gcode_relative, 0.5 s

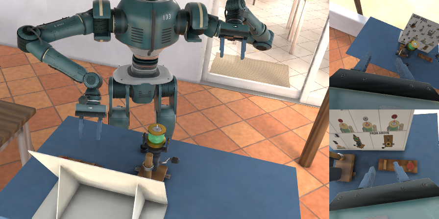R 490 -278 146, 55 -10 -83, -17 -98 0, 52. L 398 267 435, 69 -18 -70, -25 -97 -1, 68. Base. Camera 1524 -261 970, -81 20 -56, 19 98 9

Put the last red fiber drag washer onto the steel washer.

T1 G91 G1 X-16.5 Y-92.0 Z-52.7 A-0.2 B-0.2 C-12.2 S52.0
